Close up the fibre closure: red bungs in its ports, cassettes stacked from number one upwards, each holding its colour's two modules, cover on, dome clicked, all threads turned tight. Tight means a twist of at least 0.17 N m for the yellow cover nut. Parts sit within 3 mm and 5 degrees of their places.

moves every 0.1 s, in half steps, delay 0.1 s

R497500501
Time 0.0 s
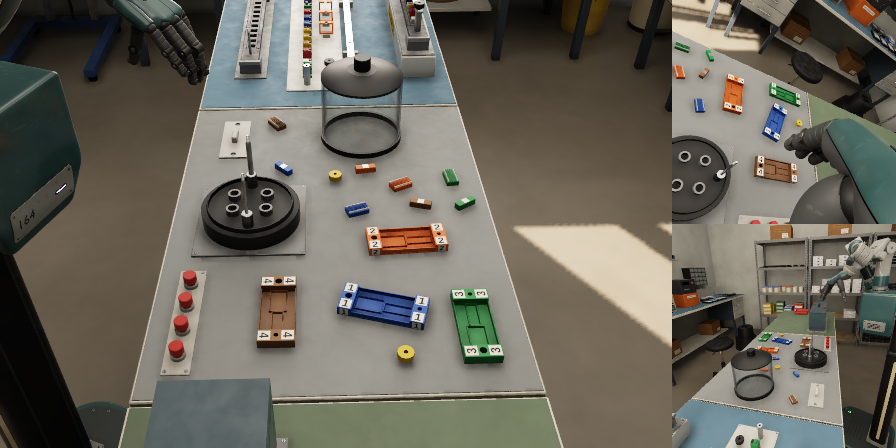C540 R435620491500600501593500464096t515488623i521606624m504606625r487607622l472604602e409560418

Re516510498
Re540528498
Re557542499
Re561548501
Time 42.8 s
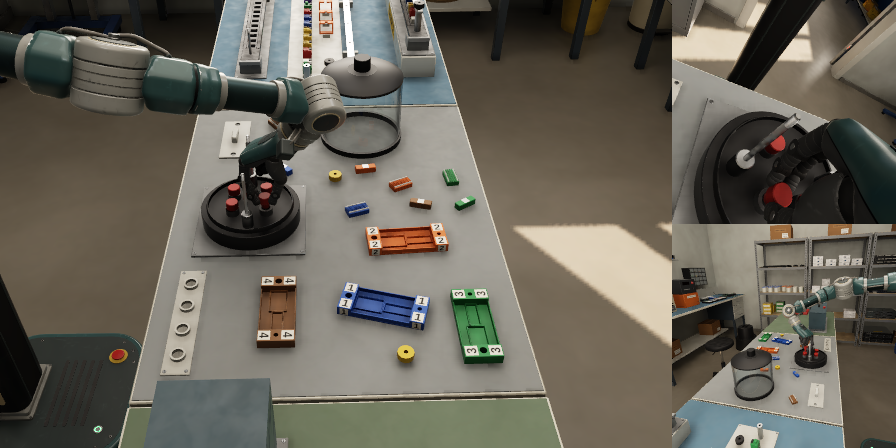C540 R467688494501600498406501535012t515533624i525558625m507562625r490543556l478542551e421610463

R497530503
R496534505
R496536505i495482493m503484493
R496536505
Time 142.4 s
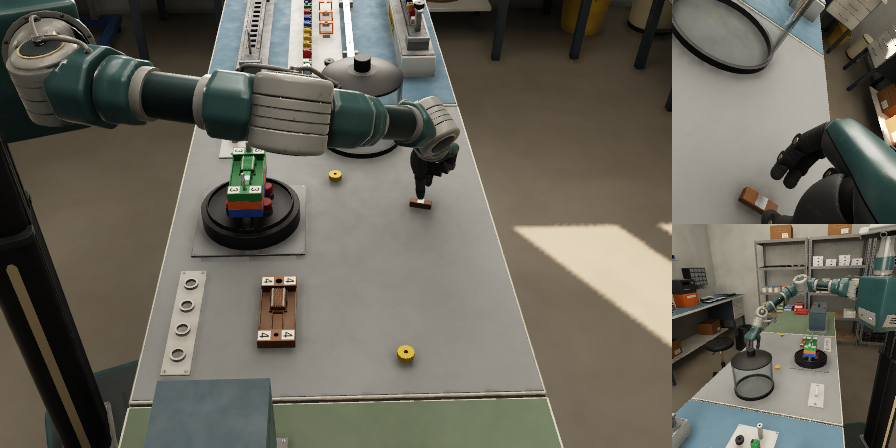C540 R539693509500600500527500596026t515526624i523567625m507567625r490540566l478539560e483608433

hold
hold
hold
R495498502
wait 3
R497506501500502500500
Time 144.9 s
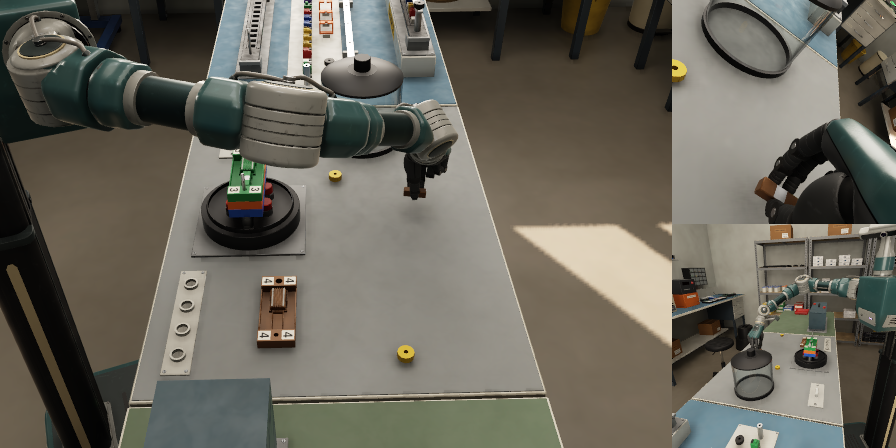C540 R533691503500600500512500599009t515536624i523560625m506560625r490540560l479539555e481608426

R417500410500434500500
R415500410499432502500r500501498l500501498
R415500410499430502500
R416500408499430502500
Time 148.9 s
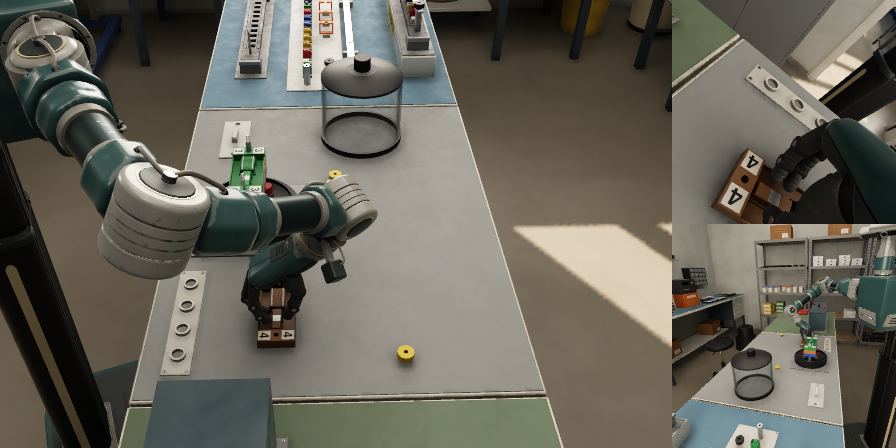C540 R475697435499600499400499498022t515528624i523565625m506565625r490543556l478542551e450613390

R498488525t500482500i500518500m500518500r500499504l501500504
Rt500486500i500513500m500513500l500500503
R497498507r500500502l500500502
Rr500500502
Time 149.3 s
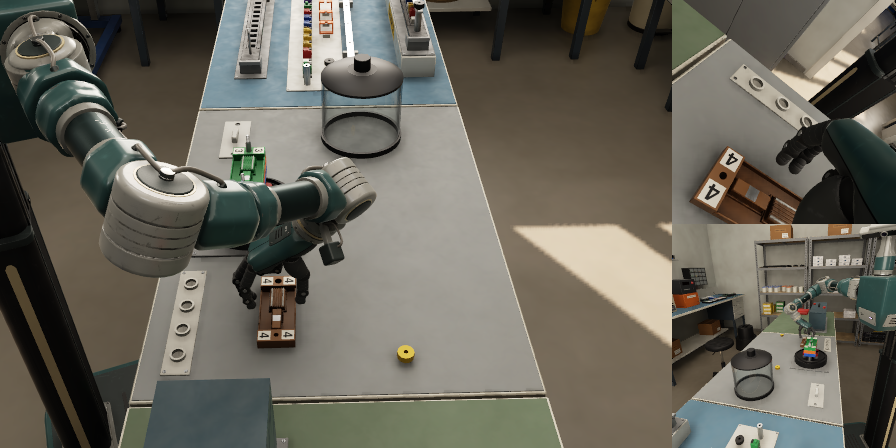C540 R475694439500600500400500498067t515506625i523588626m506588625r490541563l478540557e450612391

Rr500500502
R497500501r500500502l501500501
R498506499499500497500
R498516499t500501500i500499500m500497500l500499501
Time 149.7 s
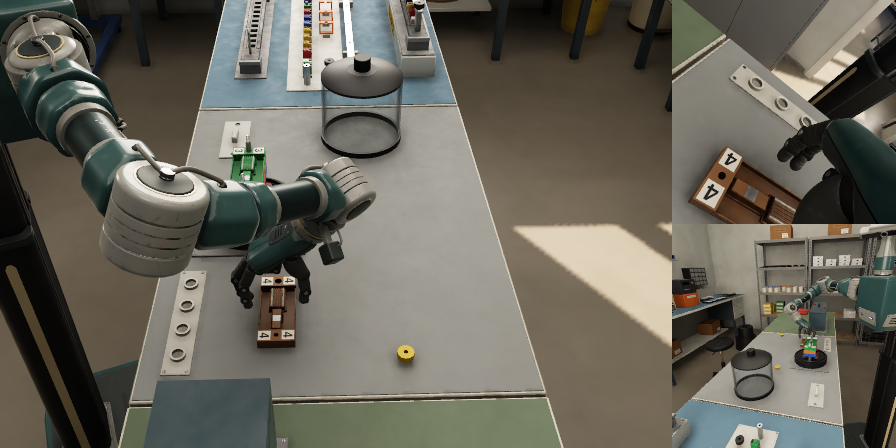C540 R475694439500600500400500499070t515504625i523589626m506589625r490541565l478540558e450612391

R498528499t500503500i500497500m500495500l500499501
R497536501
R497532501t500503500i500497500m500495500
R497522501t500503500i500497500m500495500
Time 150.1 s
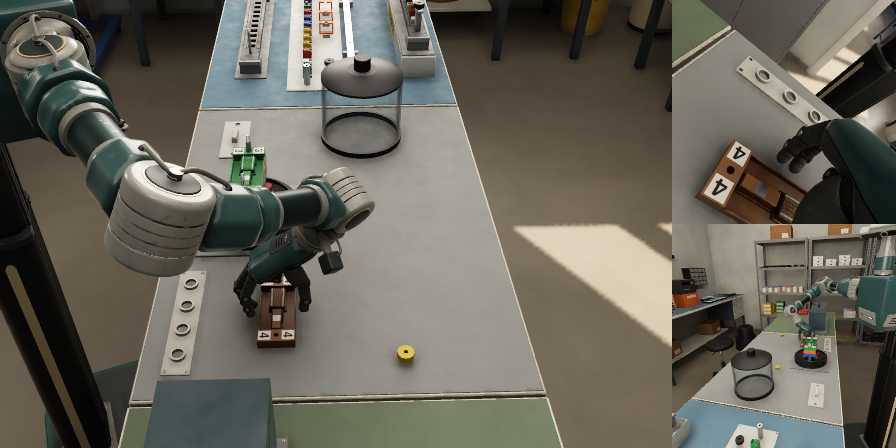C540 R475699439501600499400501499065t515506625i523587626m506585625r490541566l479539560e452613392

Rt500503500i500497500m500495500
R497502501t500503500i500497500m500495500
Rt500503500i500496500m500495500
Rt500499500m501500500
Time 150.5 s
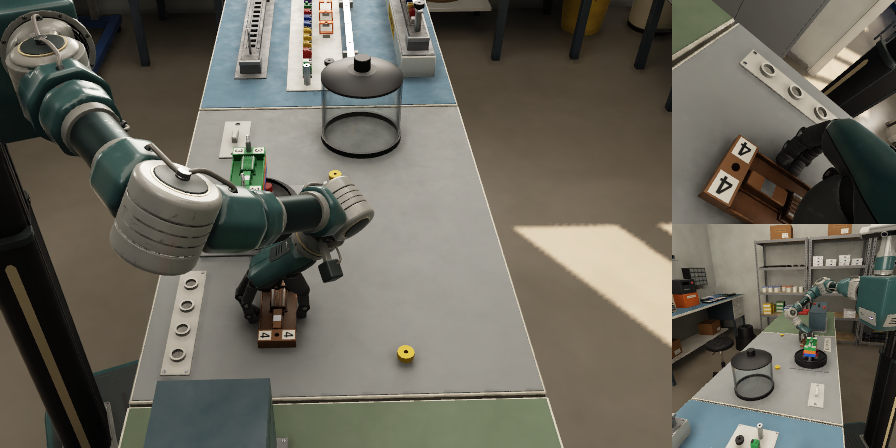C540 R474702439500600499400500498059t515509625i523584626m506581625r490541566l479539560e453614392

R499500502i500496500
R499488502i500496500
R500468504i500496500
R506436525t500499500i500495500
R516408553i500495500m499500500
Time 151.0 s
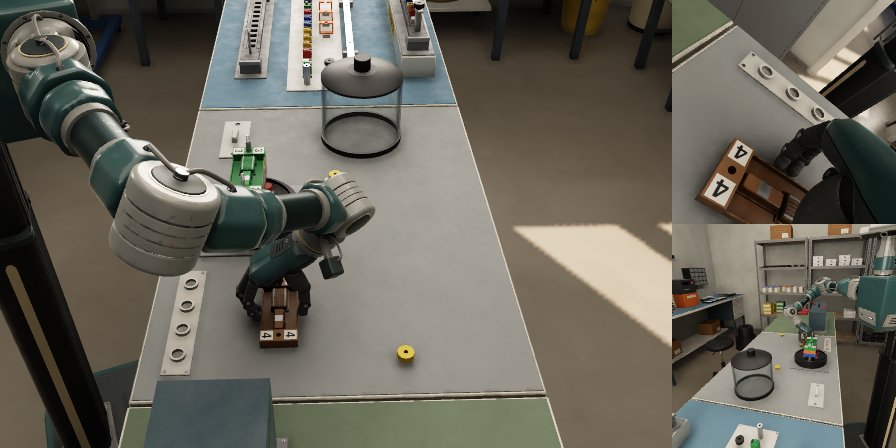C540 R475699439500600499400500499057t515508625i523579626m507581625r490541566l479539560e452613392

R524394589i500494500
R525388616i500494500e562464552
R510386629i500494500e568454563
R490388629i500494500
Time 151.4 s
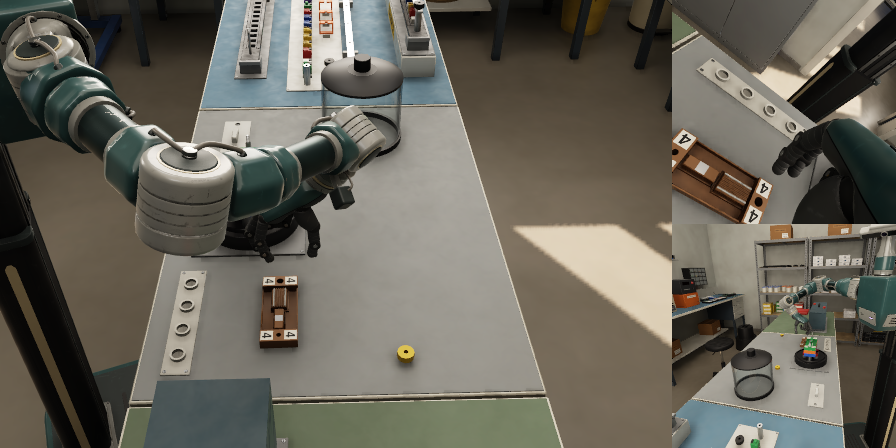C540 R479678455501600499400501498054t515507625i523572626m506581625r490541566l479539560e460608398

R465404622i500493500
R446424616i500493500
R428460608i500493500e540472562
R417494597i500493500e537480565
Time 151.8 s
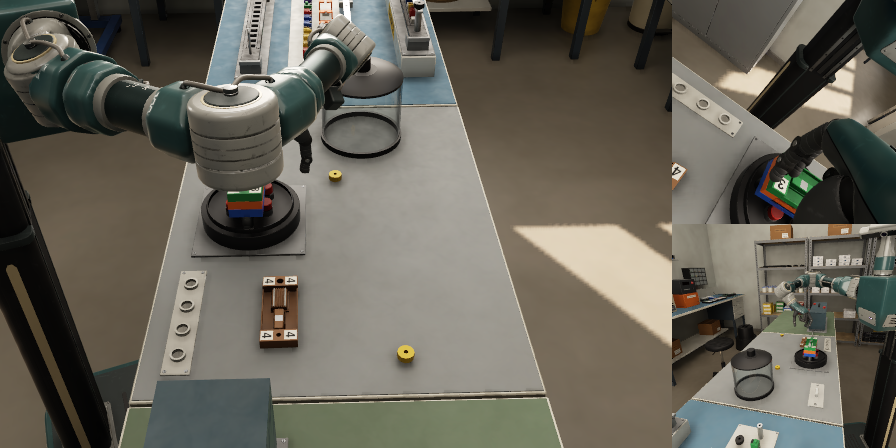C540 R474658481501600499400501498050t515507625i523564626m506581625r490541566l479539560e472600412

R429518571i500493500
R448526543i500493499
R471518520i500493499
R489508506502502501500t501509499i499496498m500496499r500500499l500500499
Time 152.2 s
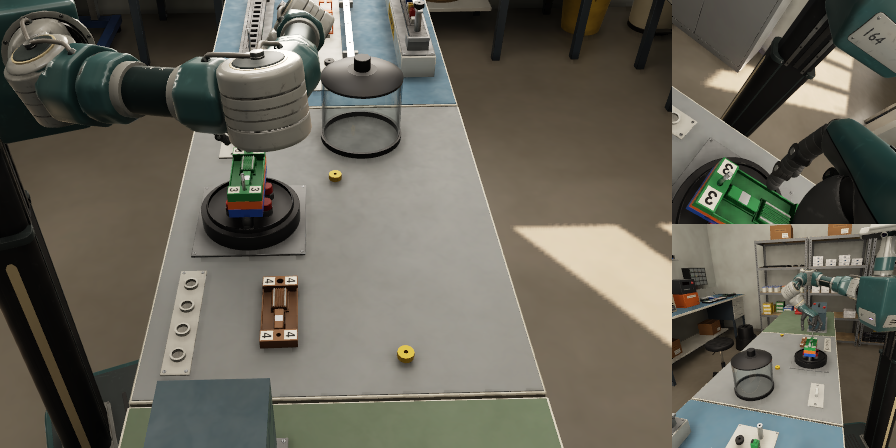C540 R460659497501600499400501498046t515507625i524555626m506581625r490541566l479539560e478597423

Rt500503500i500498500m500498500r500499500l501500500
Rt500506499i500499500m500495500
Rt500507500i501499501m500496501r500500501
Rm500495500
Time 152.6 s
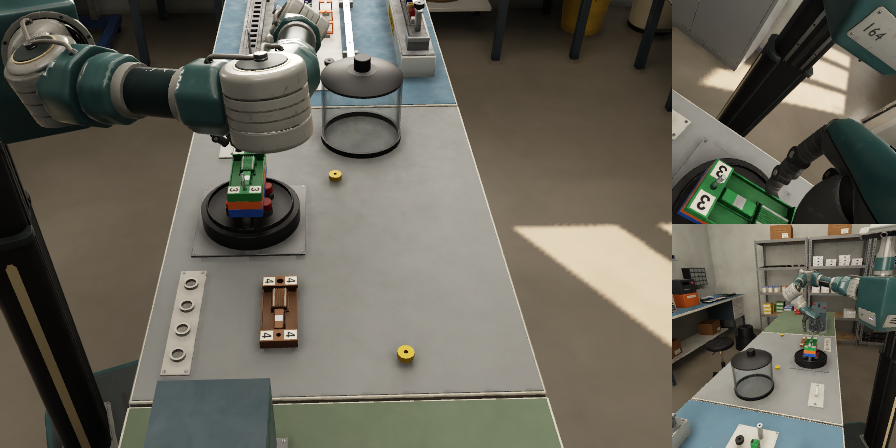C540 R459660497501600499400501499037t515512624i523551625m506578625r490540566l479539560e478598424

Rt500507500m500495500
Rt500506500m500495500
Rt500506500m500495500
Rt500505500m500495500
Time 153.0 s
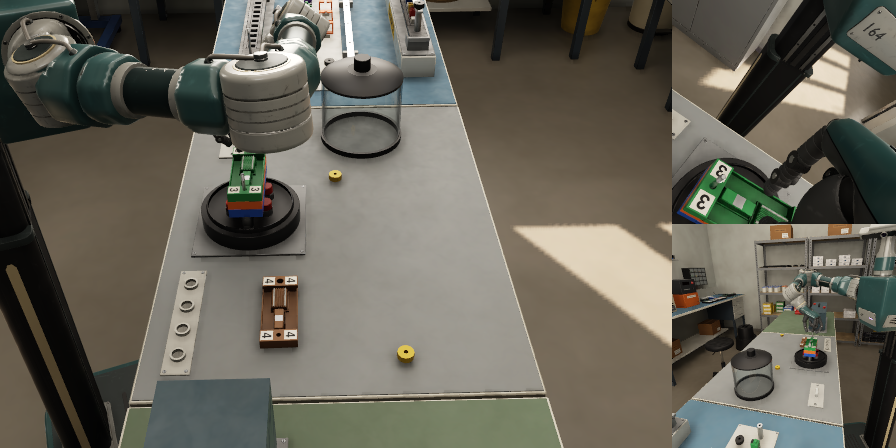C540 R459660497501600499400501499025t515521624i524550626m506571625r490540566l479539560e478598424

Rt500505500m500495500
Rt500505500m500495500
Rt500505500m501495500
Rt500505500m501495500
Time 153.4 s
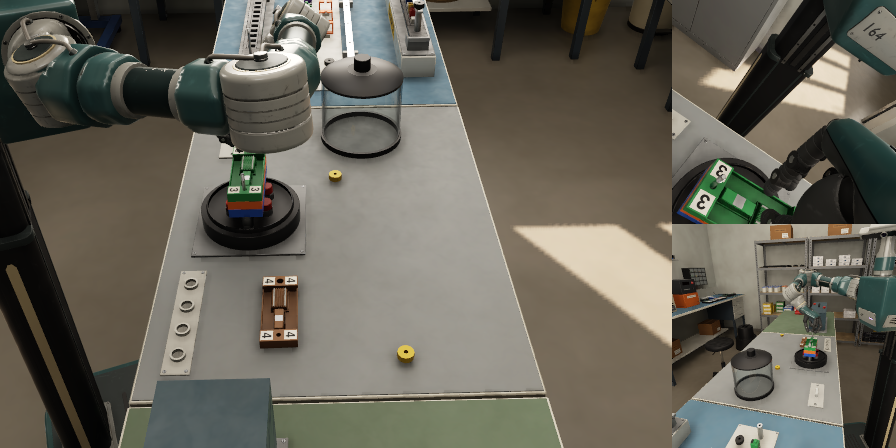C540 R459660497501600499400501499015t515527624i524550626m506565625r490540566l479539560e478598424

Rt499505500m500495500
Rt499505500m500495500
Rt500505500m500495500
Rt500505500m500495500
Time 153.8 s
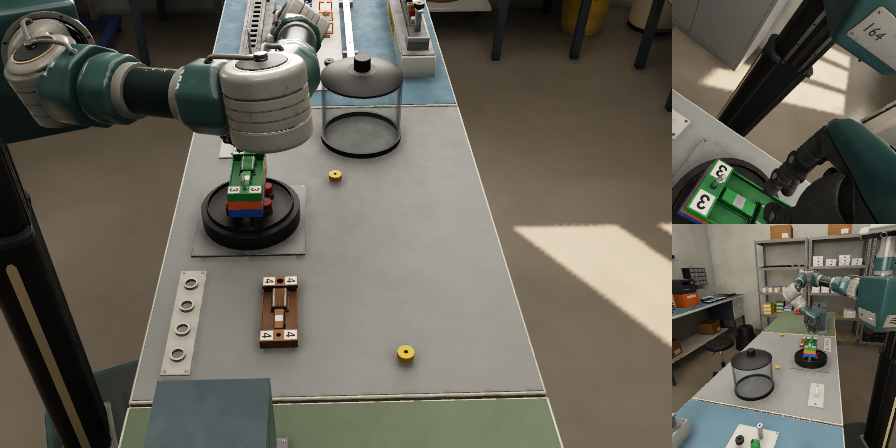C540 R459660497501600499400501499006t515533624i524550626m506559625r490540566l479539560e478598424

R499500493t500497500i501514501m500505500
R503500477t500490500i501518501m500512500
R510502452t500484500i501520500m500517500
R521506419t500482500i499518499m500518500
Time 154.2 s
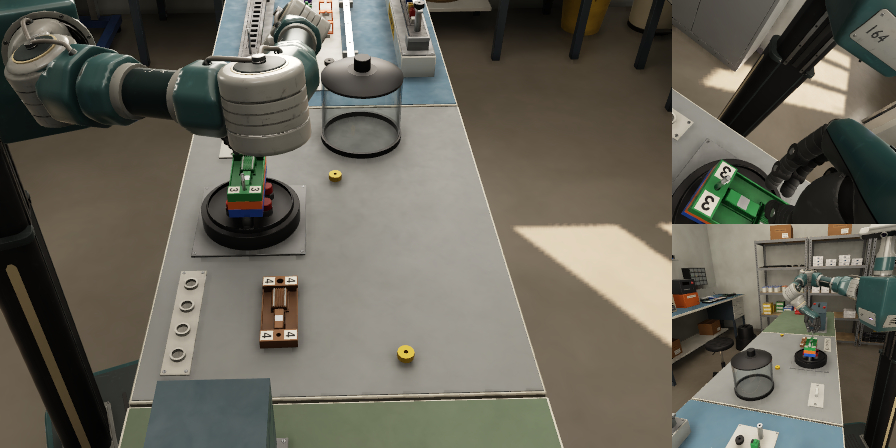C540 R460660495501600499400501499013t515533624i525561627m507561625r490540566l479539560e477598422

R528522394500498500500t500482500i499517499m500518500
R529546381t500482500i499517499m500517500
R530570380t500488500e433534424
R532590379
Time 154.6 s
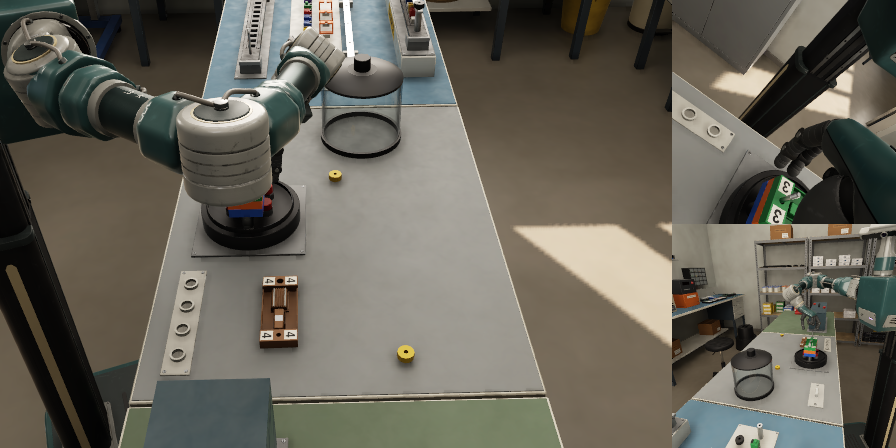C540 R465665475501600500400501498058t515510625i524583626m507584626r490540566l479539560e466604404

R532598380i500502500
R530598384498498499500
R525582400
R517558429
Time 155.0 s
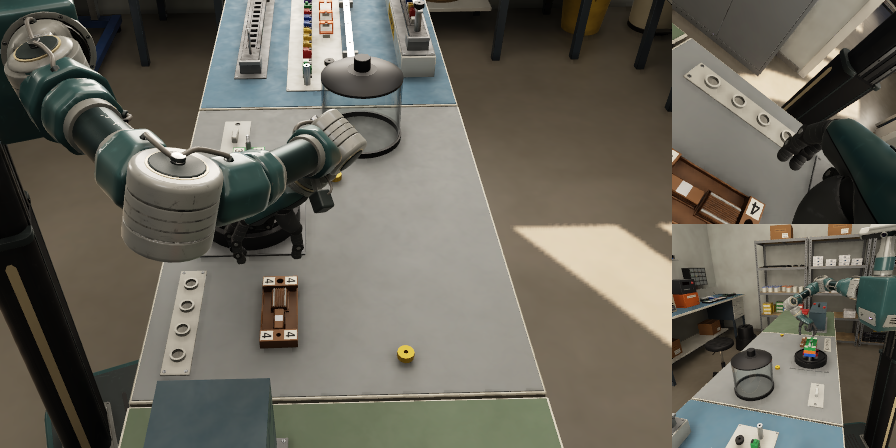C540 R473685450500600500400500498070t515504625i524589625m507589626r490540566l479539560e453611393

R510534458
R503514484
hold
hold
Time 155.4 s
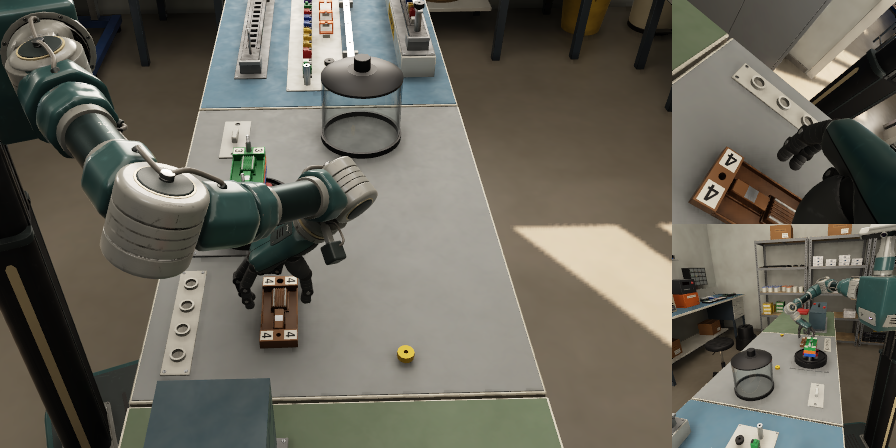C540 R475694439500600500400500498070t515504625i524589625m507589626r490540566l479539560e450613391

hold
R499508502
R499516502499498502500t500502500i500497500m500497500
R499528502t500505500i500494500m500495500
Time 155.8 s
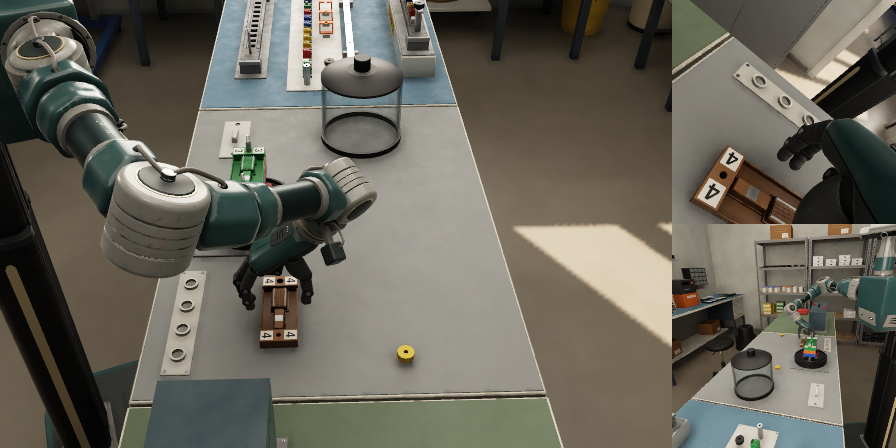C540 R475695439500600500400500497070t515504625i524589625m507589626r490540566l479539560e451613391

R497536501m500495500
R497532501t500504500i500495500m500495500
R497522501t500504500i500495500m500495500
R497510501t500504500i500495500m500495500
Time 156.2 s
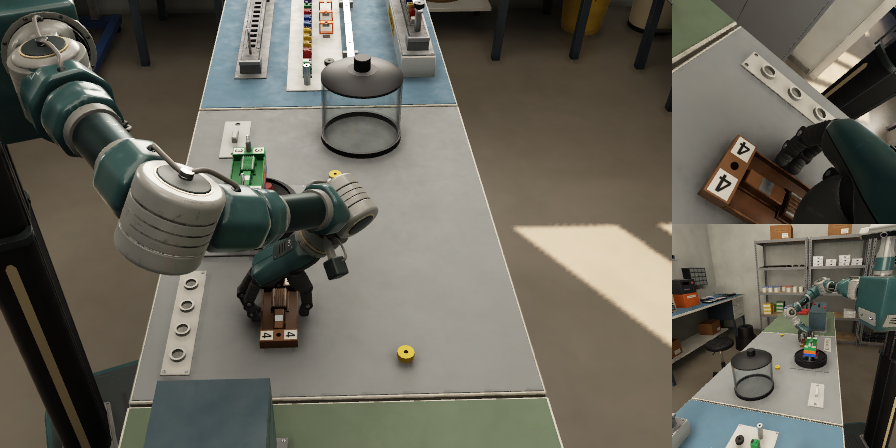C540 R476701439499600499400499497059t515509625i524583625m507583626r490540566l479539560e454614393

Rt500504500i500495500m500495500
Rt500499500i500501500m500495500
Ri500501500m500495500
R500500500t500506500i499497500m500498500r500500499
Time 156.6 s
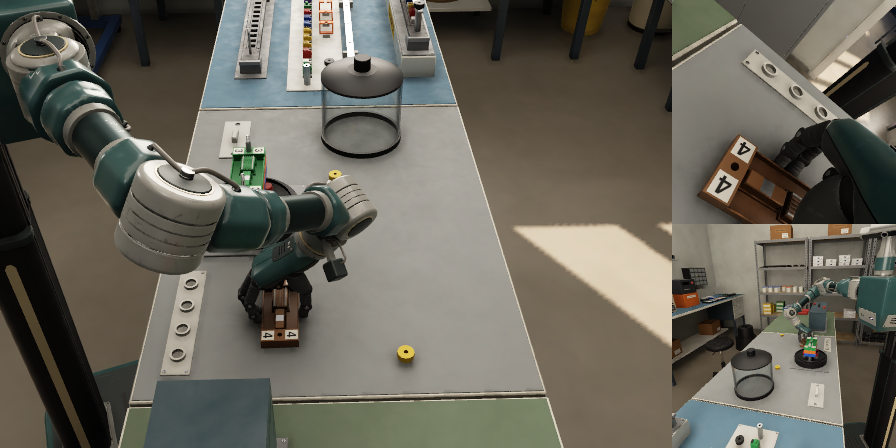C540 R475702439499600499400499497056t515509625i524581625m507580625r490540566l479539560e454614393

R500488500t501515499i499492500m500494499r500500497l500500498
R500468504t501523497i499489499m499491498l500500497e496488494
R506436527t501523497i499489498m499490497r500500497
R516408553t501523497i499487498m499488497r500500497l501500497
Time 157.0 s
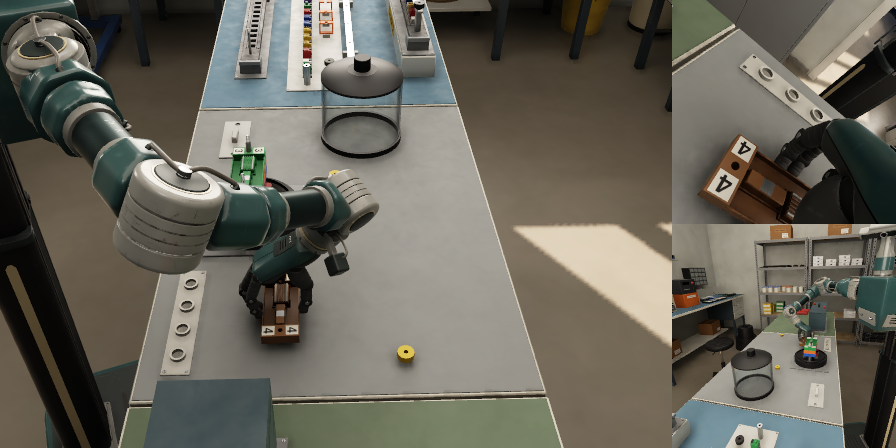C540 R476698439500600499400499497053t515511624i524579626m506579626r490540564l479539558e453613393

R522392589r500500497
R522386617498502499500r500500497l501501498
R507388630r500500497l500500498e564462562
R489398629e557456563
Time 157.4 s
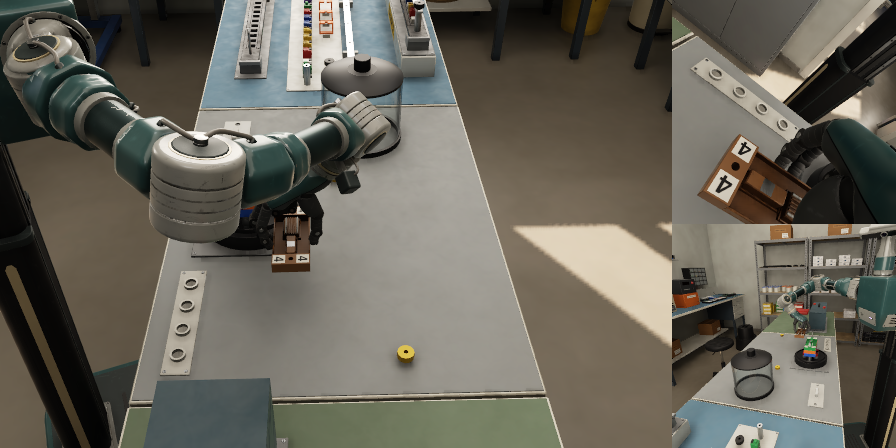C540 R481675459500600499400500497053t515511625i523579625m506579625r490540560l480540555e461608399

R465422622r500501497l500500498e550458564
R446450616502502501500
R426476607
R416492594r499501499l500501499
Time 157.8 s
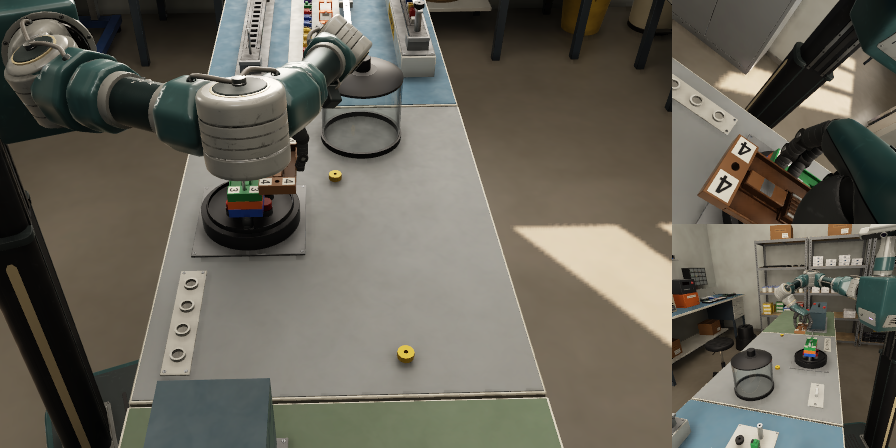C540 R473660485500600498400500498053t515511625i523579625m506579625r491541557l479539552e472600413

R428500568
R447502544
R471502520r500502499l500501499
hold
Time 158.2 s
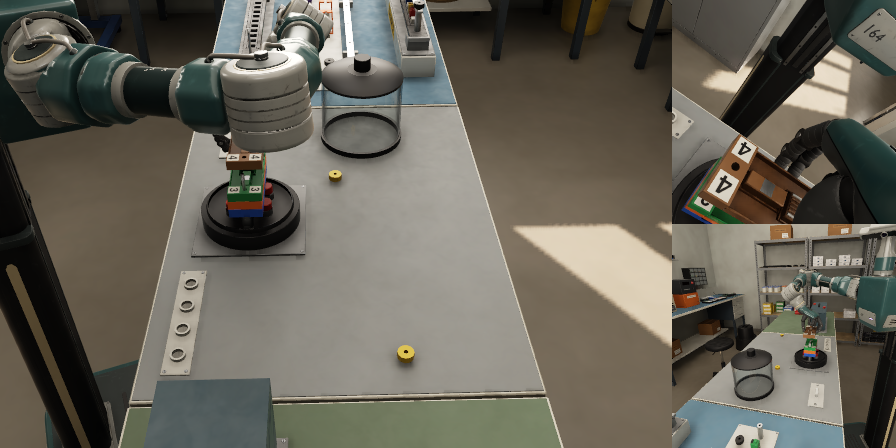C540 R460660498500600499400500498053t515511625i523579625m506579625r490542557l479541552e478598424

hold
hold
hold
hold
hold
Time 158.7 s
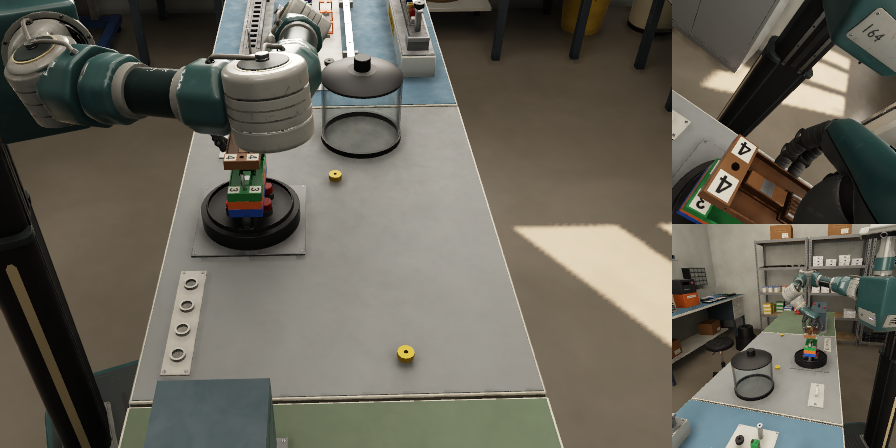C540 R459660498500600499400500498053t515511625i523579625m506579625r490543556l478541551e478598424

R498500504
hold
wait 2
R494508499501500498500
R492518499
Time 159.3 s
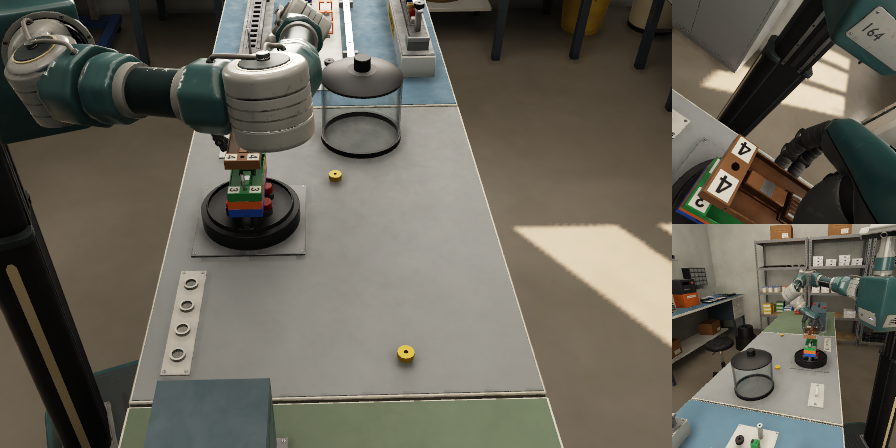C540 R459660498500600499400500498053t515511625i523579625m506579625r490543556l478541551e479598425

R495526498
R496530500502500501500e501508498
R497536501
R497540501
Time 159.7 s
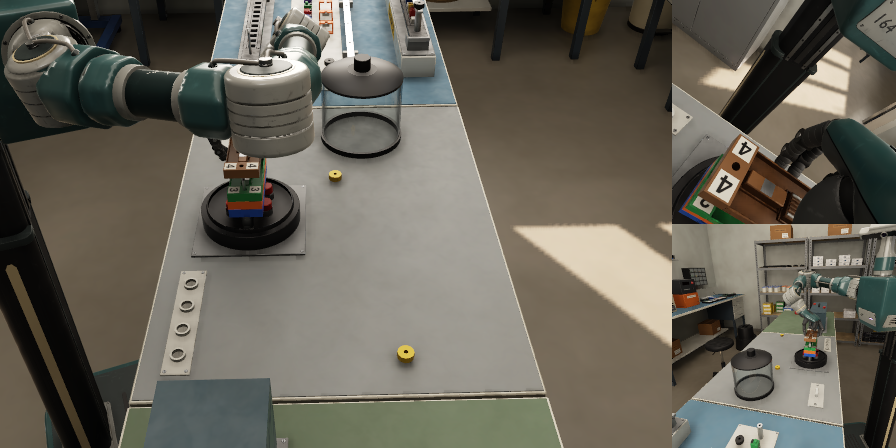C540 R459666498500600500400500499053t515511625i523579625m506579625r490543556l478541551e479600424

R497534501
R497524501
hold
hold
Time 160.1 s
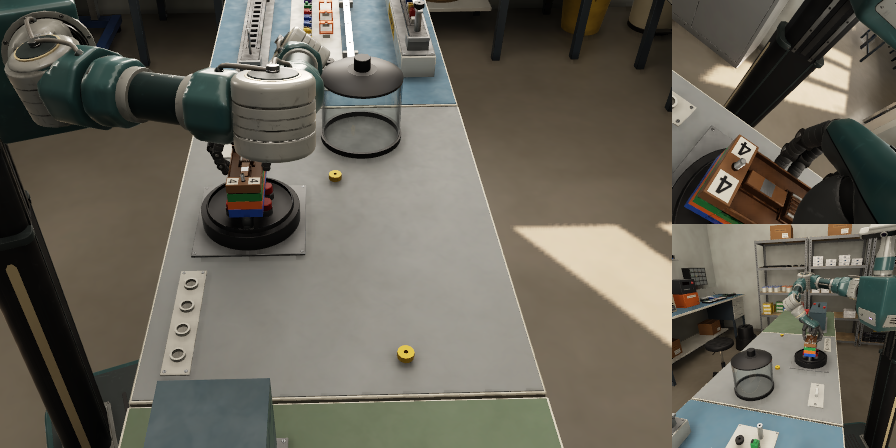C540 R459673498500600500400500498053t515511625i523579625m506579625r490543556l478541551e480603425

R497502501
hold
Rt500518498i500491499m500492498
Rt500506500i500497500m500497500
Rt500499500i500501500m500501500
Rt500499500i500501500m500501500
Rt500499500i500502500m500502500
Rt500498500i500502500m500502500
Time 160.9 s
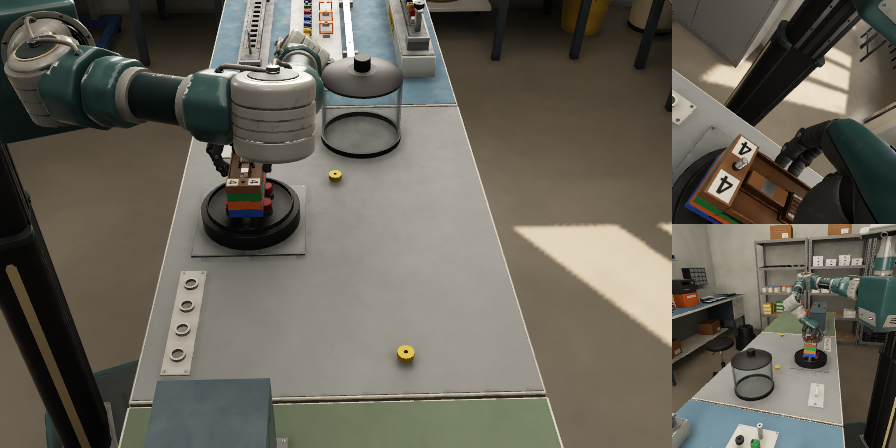C540 R459673498500600500400500498057t514509625i524580625m506580625r490543556l478541551e480603425

Rt500495500i500507500m500507500r500499501l500499501
Rt500496500r500499502l501498503
Rt501499500r500498506l500498505
Rr500499504
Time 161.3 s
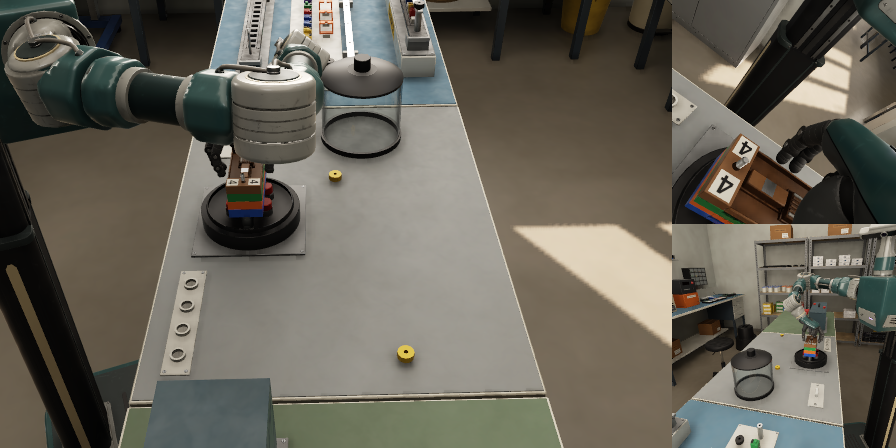C540 R459673498500600500400500498067t514505625i524587625m506587625r490542558l479540553e480603425

R497496501r500499507l500500502
R497484501t500501500l500501503
R496468505t500502500i500497500m500497500l501500504
R493446515t500507500i500492500m500492500
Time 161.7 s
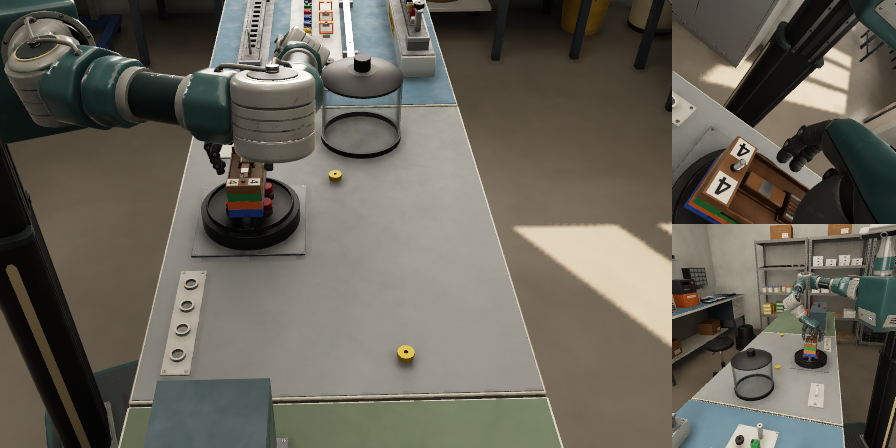C540 R459671498500600501400500498067t515506625i524587625m506587625r490541565l478540557e479602425

R491432531t500511500i500488500m500488500
R485444563498500499500t500511500i500488500m500488500
R480468594t500510500i500488500m500488500e530474590
R476494617t500510500i500495500m500495500e533484613
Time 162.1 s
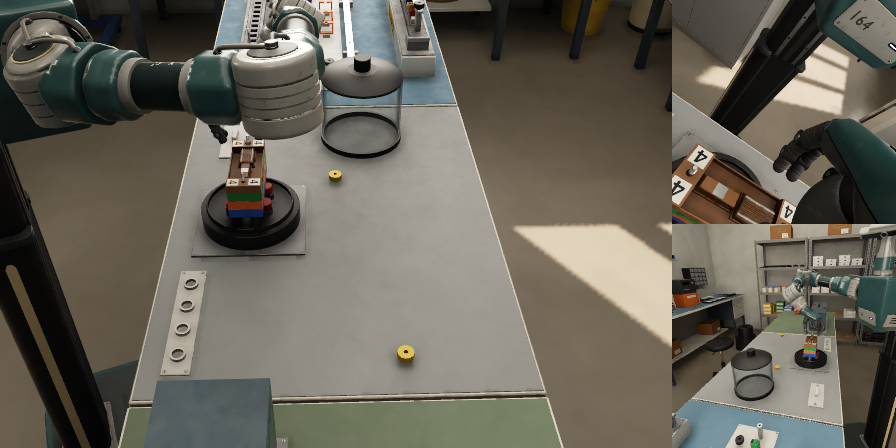C540 R457660507501600500400501498042t515517625i524574625m506574625r490541566l479539560e481597430

R476512623t500509500i500495500m500495500
R471540623t500503499i500496499m500497499
R471564623t500501500i500498500m500498500
R473586624t500503499i500498499m500498499
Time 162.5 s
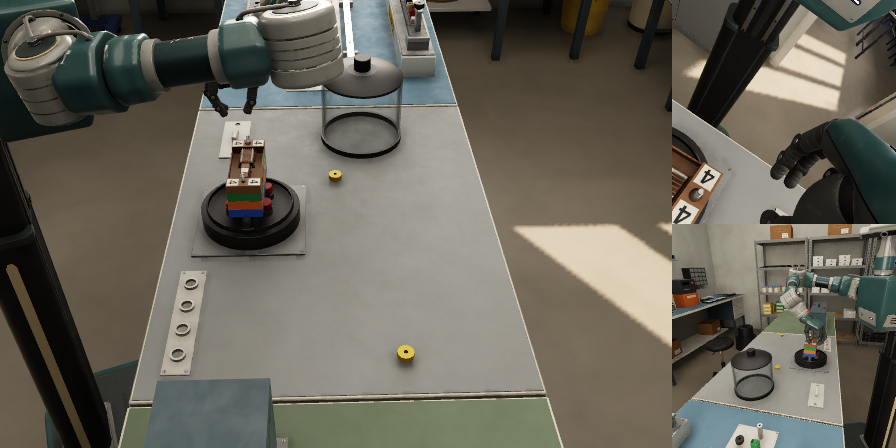C540 R452664532500600499400500498027t515525624i524567625m506567625r490541566l479539560e487596457

R475596625t501512497i499495499m500495498r500500498l500500498
R475596620t500502500i500499500m500499500r500500501l501500500
R475588609t500506499i500497500m500497500r500500499l500500499
R481568581t499495502i501503501m500503502r500500501l500500501
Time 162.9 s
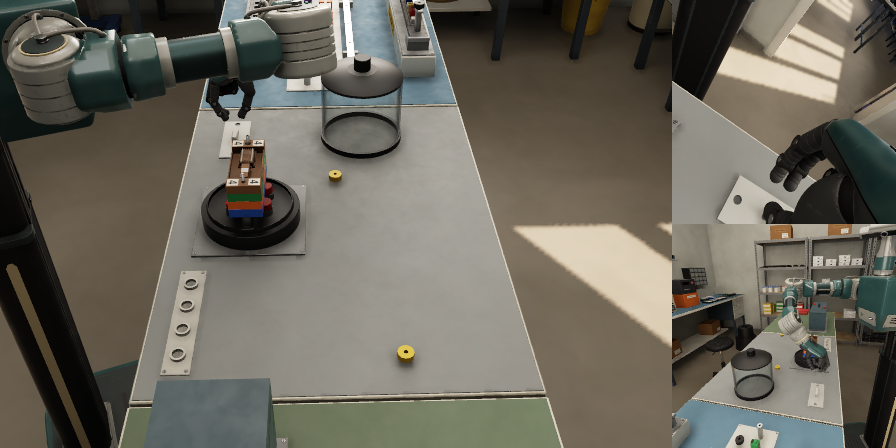C540 R447683558500600499400500498018t516531623i523564625m506565624r490540565l479539559e485609484

R488544552t499496501m500502501
R495522522
R498508505i500501500
hold
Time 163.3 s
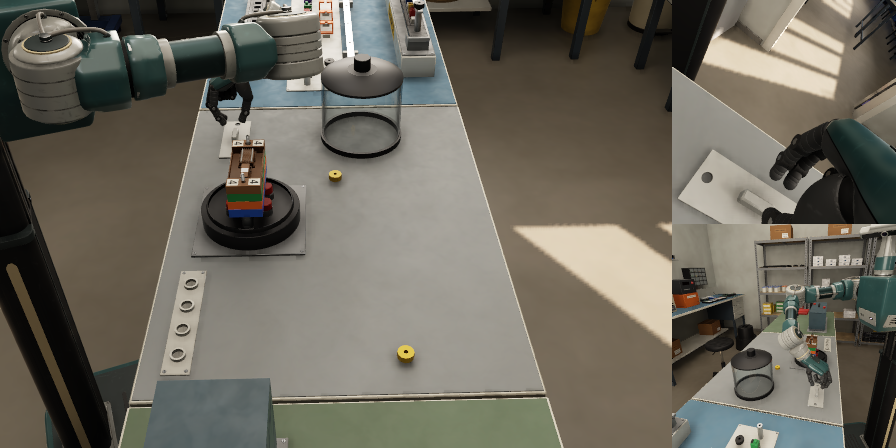C540 R445691568500600499400500498024t515528624i524566625m506567625r490540566l479539559e480617497

hold
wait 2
R499498497
hold
hold
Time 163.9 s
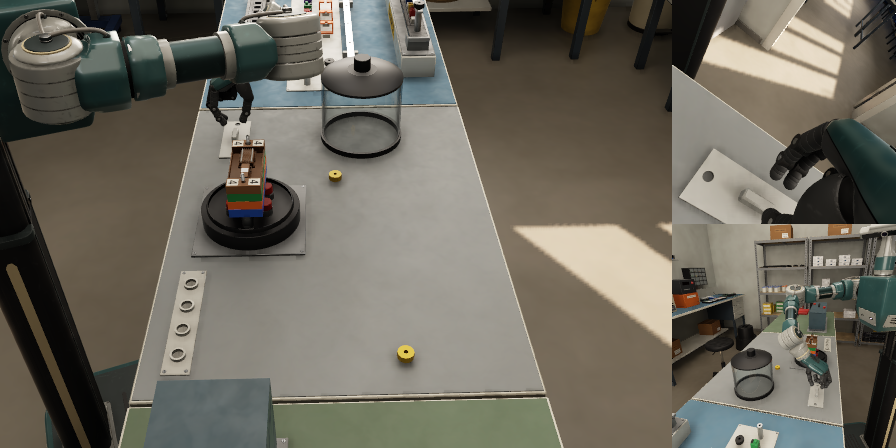C540 R445691567500600500400500499024t515527624i524567625m506567625r490540566l479539559e480617497

R498500499
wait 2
R496508498
R496518498498500499500t500503500i500498500m500497500
R498532499t500505500i500495500m500495500
R497542501t500505500m500495500
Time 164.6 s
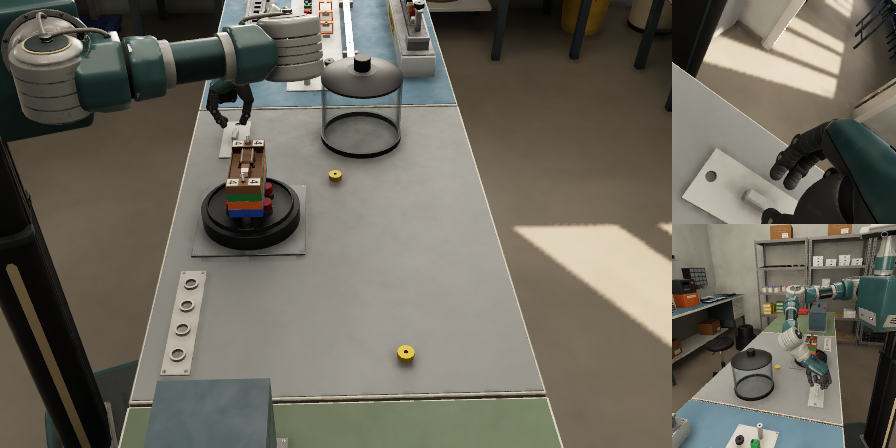C540 R445693567501600499400501499023t515528624i524566625m506566625r490540566l479539559e480618497

R496538500t500505500i500495500m500495500
R498524499t500504500i500495500m500495500
R498510499t500504500i500495500m500495500
Ri500495500m500499500
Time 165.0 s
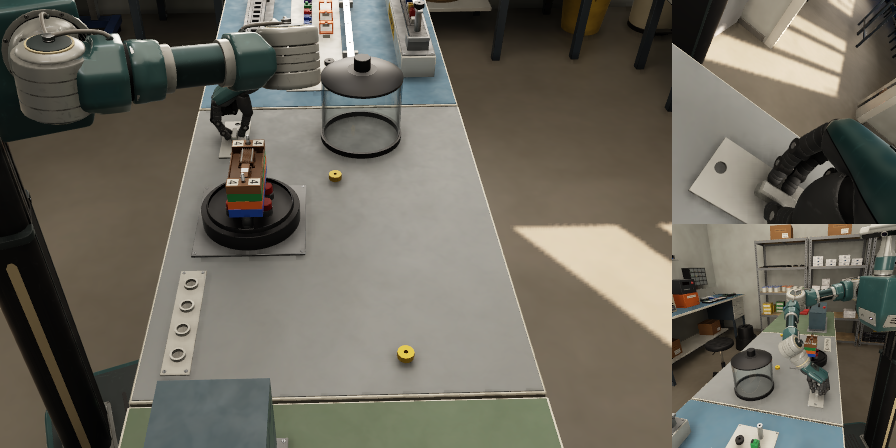C540 R445700567501600499400501498011t515534624i524560625m506560626r490540566l479539559e479622498

Rt501505498i499498499m500498498
Rt501513495i498495498m500494497r500500498l500500498
Rt502521492i498492496m500491495r500500497
R497488501t502521492i498490496m499490495l501500497
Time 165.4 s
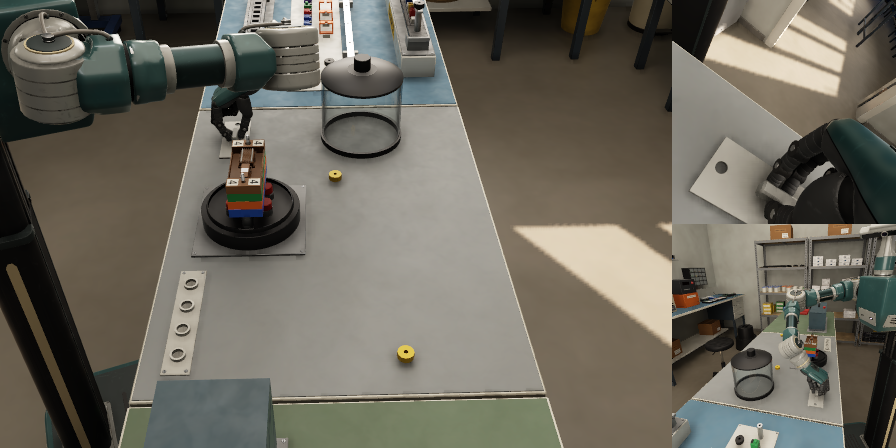C540 R445701567501600499400501498008t515535624i524558625m506558625r490540565l479539559e479622498

R497470497r500500497
R491440481m499490496r500500497l501501497
R484418458
R475400423r500500497l500500498
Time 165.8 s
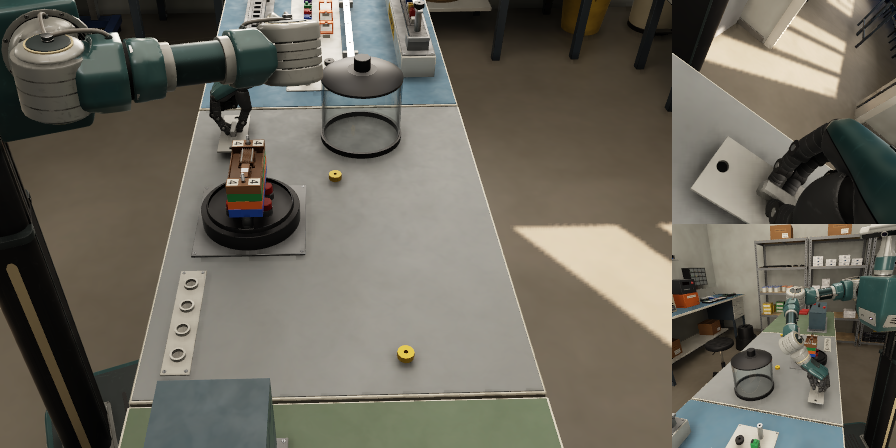C540 R444694566501600499400501499007t515536624i523558625m505558625r490540562l479539556e481618496

R470394395l500500498e528420403
R478392378r500501497l500500498e521416384
R489394377
R504404379
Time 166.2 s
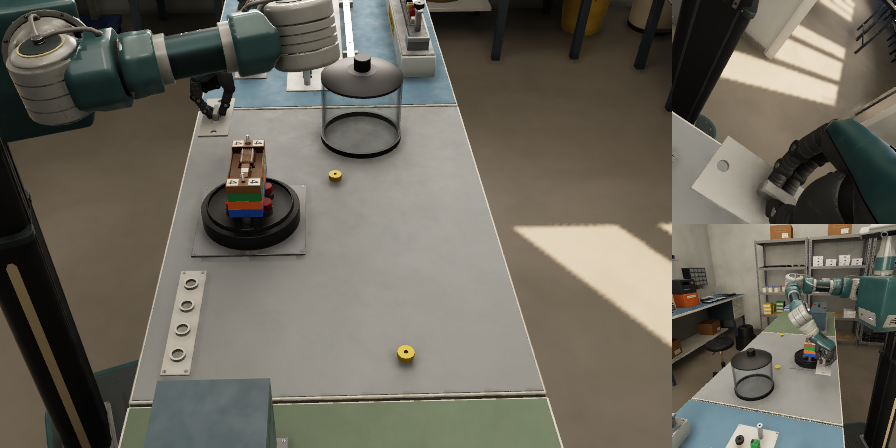C540 R440673546501600500400501498007t515536624i523558625m506557625r491541558l479540553e486601477

R518418381r499501499l500501499
R536444385
R552470389
R563496399r500501499l500501499
